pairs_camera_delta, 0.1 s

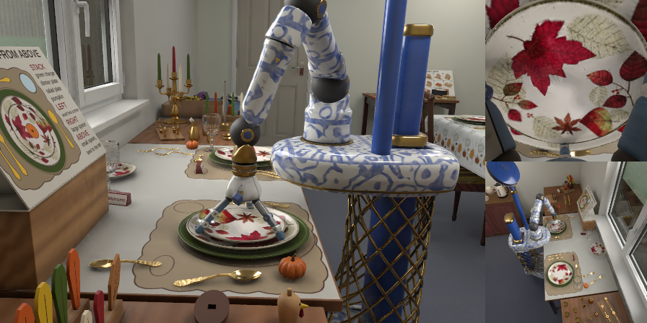R 0 174 1095, -2 97 25, -77 -18 61, 142, tips 0 -114 124, 101 54 125, -101 55 124. Base. Camera 457, 2 -97 -25

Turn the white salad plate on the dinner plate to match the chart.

position x=+0 y=+10 z=+3 rotation rx=+0.0 ry=+1.9 rz=+0.5 thumb thumb_x=+0 thumb_y=+5 thumb_z=+4 index index_x=-4 index_y=-2 index_z=+4 middle middle_x=+5 middle_y=-2 middle_z=+5 | base forward=+0 left=+0 turn_left=+0.0
